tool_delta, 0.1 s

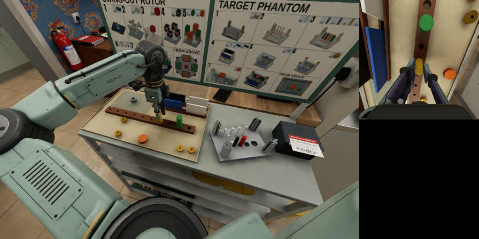R -87 415 423, 0 100 1, -18 1 -98, 18. Base. Head -23 47. Camera 1347, 0 73 68, 100 0 0

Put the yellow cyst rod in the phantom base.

R500500496500500500492 B500500500
